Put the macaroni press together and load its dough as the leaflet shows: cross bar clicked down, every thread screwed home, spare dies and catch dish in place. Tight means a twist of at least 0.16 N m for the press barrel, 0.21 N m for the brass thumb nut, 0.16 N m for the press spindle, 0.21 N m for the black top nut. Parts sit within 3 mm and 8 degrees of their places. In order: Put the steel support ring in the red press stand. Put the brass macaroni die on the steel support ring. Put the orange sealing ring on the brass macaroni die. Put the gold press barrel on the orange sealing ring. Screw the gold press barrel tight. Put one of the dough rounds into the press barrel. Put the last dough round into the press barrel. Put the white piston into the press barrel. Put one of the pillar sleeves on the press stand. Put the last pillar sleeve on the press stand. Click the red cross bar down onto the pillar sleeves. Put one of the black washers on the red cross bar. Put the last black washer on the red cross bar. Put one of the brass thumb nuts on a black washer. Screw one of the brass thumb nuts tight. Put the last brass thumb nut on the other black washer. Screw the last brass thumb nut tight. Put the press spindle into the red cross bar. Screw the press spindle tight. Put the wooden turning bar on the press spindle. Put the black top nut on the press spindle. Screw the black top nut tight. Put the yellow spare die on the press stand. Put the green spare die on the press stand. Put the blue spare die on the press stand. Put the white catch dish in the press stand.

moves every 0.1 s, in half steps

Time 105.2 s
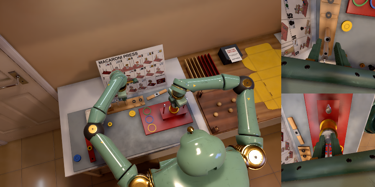C565 R531766357500600500547500412014e604710357 L455775374500600500516500401033e432719306

R499504499
hold
hold
R501498499500500500512
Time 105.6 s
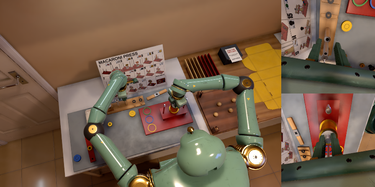C565 R531766357500600500547500412014e604711357 L455775374500600500516500401033e432719306

hold
hold
R501484499 L500510500
R506458500501500501524 L501526501
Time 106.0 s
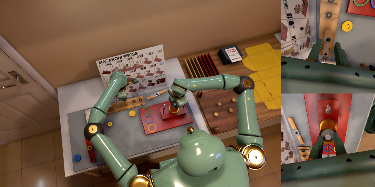C565 R531764357500600500547500412041e604710357 L455776374500600500516500401033e432720306

R520442502 L503536503
R543442500 L501540501
R568454502 L501536499
R590466504 L501528499
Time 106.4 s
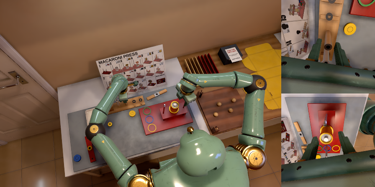C565 R542753358499600501547501412050e613703354 L455785374500600499516499401033e432724307

R602480505499500499500 L501516499
R606492503
R606500503
R608506505 L500498500499500501475
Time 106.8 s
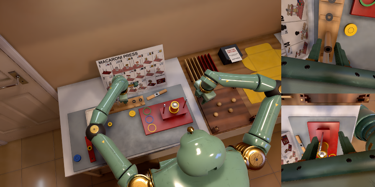C565 R566751359499600500547501412050e635704347 L455786374500600499516499401033e432726307

R607512506
R607516506 L501498499500500500500
R608516505
R606518503
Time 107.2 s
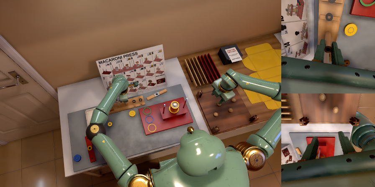C565 R589754361499600500547501412050e654709334 L455786374500600499516499401017e432726307

R605522505
R604526506
R601530507
R595534504
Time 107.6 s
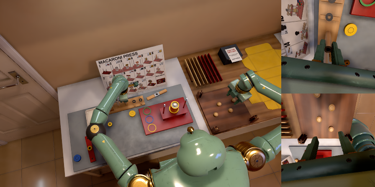C565 R612761362499600500547501412050e668718320 L455786374500600499516499401017e432726307

R575536503
R547536501
R523526501
R508512499
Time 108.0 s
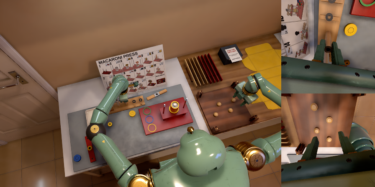C565 R621767363499600500547500412050e672724312 L455786374500600499516499401017e432726307

hold
hold
L500494500
L500474500e501476499
L504450498e501466499
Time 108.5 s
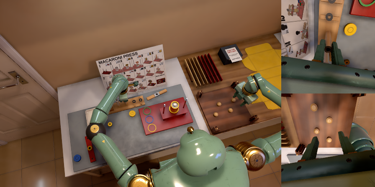C565 R621767363500600500547500412050e672724312 L455784374500600499516499401017e433723307

L524440494500496500500
L545440492500494500500
L566440489500490500500
L583442488500486500500
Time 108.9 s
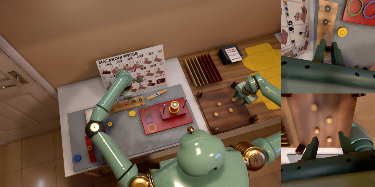C565 R621767363500600500547500412050e672724312 L464771373500600500521500402017e435715308

L590444486500486500500
L593444486499486499500
L593446486499484499500
L594448487500482500500
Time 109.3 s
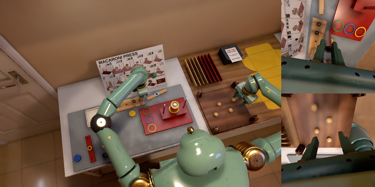C565 R621767363500600500547500412050e672724312 L485759370500600499532500405017e444705311

L594448487500482500500
L593450486500482500500
L593450486501482499500e567452509
L594450487501484499500
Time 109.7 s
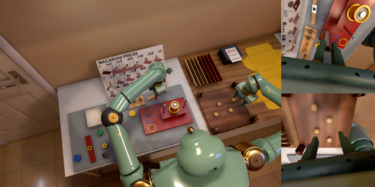C565 R621767363500600500547500412050e672724312 L506748367499600500545500411017e458694314

L595452486500484500500
L597454487500484500500
L597456487501484499500e573494511
L595458486501486499500e570512517
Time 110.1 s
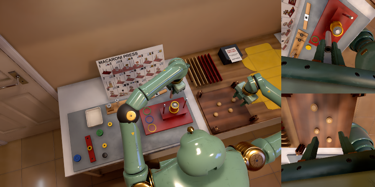C565 R621767363500600500547500412050e672724312 L527737364499600500556500417017e476689316

L590468486501488499500e573518517
L583480488501490499500e570514509
L556500491500494500500e547512504
L528514495
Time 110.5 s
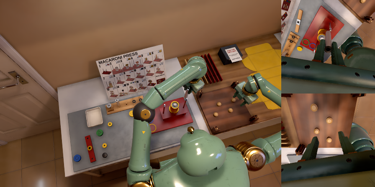C565 R621767363500600500547500412050e672724312 L545733362499600500562500422017e490692317

L510514498501498499500
hold
hold
hold
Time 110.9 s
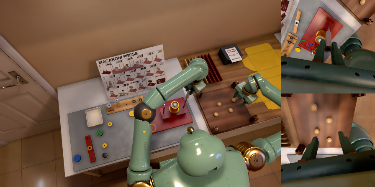C565 R621767363500600500547500412050e672724312 L546735362500600500563500422017e490693318

L500500497
L500502497499500499500
L500506497
L500508497
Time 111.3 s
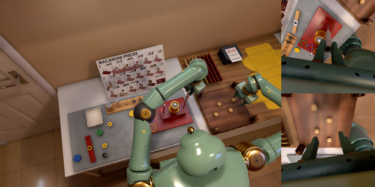C565 R621767363500600500547500412050e672724312 L546736362501600499563499422017e490693318

L500510497
L499510499
L500510500
L500510500
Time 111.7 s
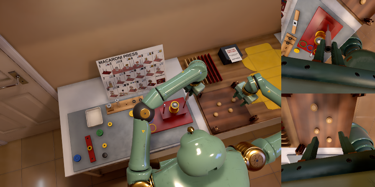C565 R621767363500600500547500412050e672724312 L546738362501600499563499422017e489694319

L500510497
L499510499
L499510499
L500508500
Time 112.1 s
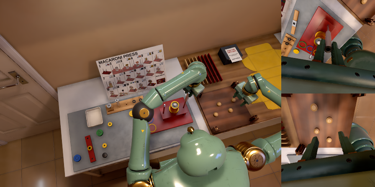C565 R621767363500600500547500412050e672724312 L546741362500600500563499422017e488696320

L500508500
L500510497
L499508499
L500504500
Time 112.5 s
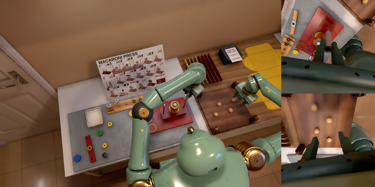C565 R621767363500600500547500412050e672724312 L546743362501600500563499422017e488697320

hold
hold
hold
L499522499
L499548499
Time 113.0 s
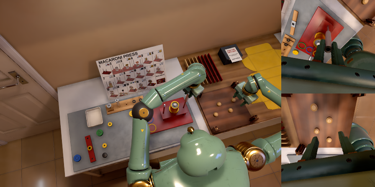C565 R621767363500600500547500412050e672724312 L546745362500600500563499422017e487698321

L499566499
L499574499
L499576499501500501500
L497572497
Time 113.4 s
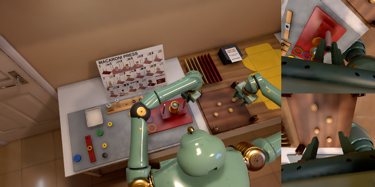C565 R621767363500600500547500412050e672724312 L546761362500600500563500422017e485707324

L497556497
L497538497
L497518497
L497504497
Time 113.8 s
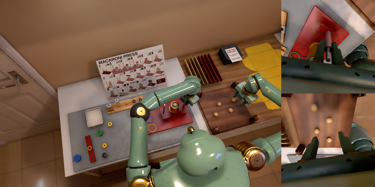C565 R621767363500600500547500412050e672724312 L546771362500600500563500422017e484712325

hold
hold
L499498499
hold
hold
hold
L499498499
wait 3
L499498499500500500515
hold
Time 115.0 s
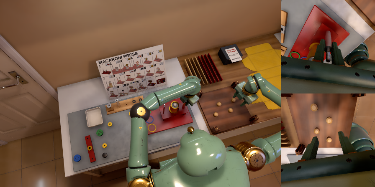C565 R621767363500600500547500412050e672724312 L546771362500600500563500422028e484712325

hold
L501500499
L501494499
L500470500
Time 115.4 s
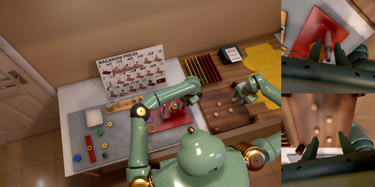C565 R621767363500600500547500412050e672724312 L546770362500600500563500422032e484712325

L497448497
L487438488
L472438478500496500500
L450448463499494501500
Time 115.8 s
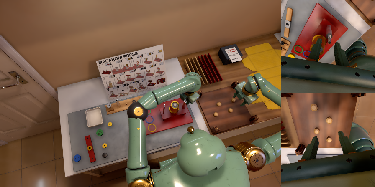C565 R621767363500600500547500412050e672724312 L543758359500600500564500423032e481704323

L429460453499494501500
L415474451500492500500
L407484455497492500500
L401492461497492500500
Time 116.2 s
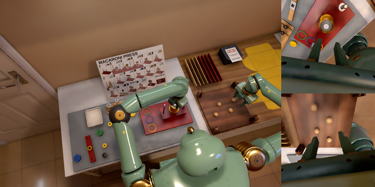C565 R621767363500600500547500412050e672724312 L525751350500600501568501427032e461697316

L400498468499490501500
L399502475499490501500
L397506484497492500500
L395510492497492500500
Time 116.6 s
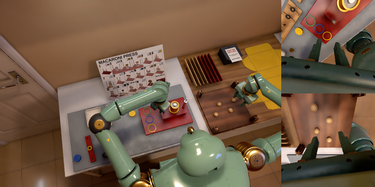C565 R621767363500600500547500412050e672724312 L506751345500600501572501431032e441698307

L395514501499490501500
L397516510499490501500
L401518519499490501500
L401522527499490501500
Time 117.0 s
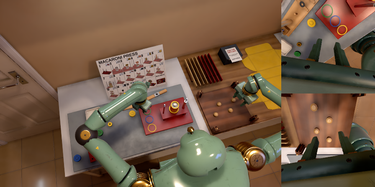C565 R621767363500600500547500412050e672724312 L480755347500600500578500437032e428703297

L404522536499490501500
L409524542500490503500
L414526549500492503500
L417530555501492501500
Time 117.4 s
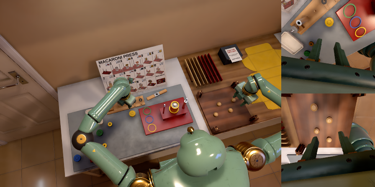C565 R621767363500600500547500412050e672724312 L460761356500600499582500443032e424710295

L424534558501492501500
L434540559501492501500
L448542553501494501500
L467542537
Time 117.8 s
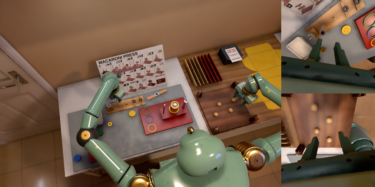C565 R621767363500600500547500412050e672724312 L445769368500600498585499448032e426717300

L483536519501498501500
L495520509
hold
hold
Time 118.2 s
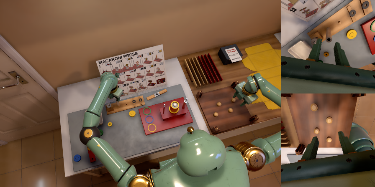C565 R621767363500600500547500412050e672724312 L443774371500600499586499448032e427720302

hold
L501516499
L504534498
L503542500
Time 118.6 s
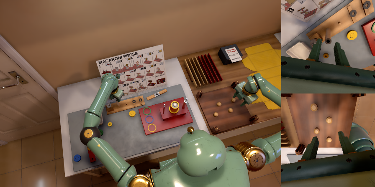C565 R621767363500600500547500412050e672724312 L443778371500600499586500448032e427722302

L500540500503498500500
L499534499
L500524497
L501512499
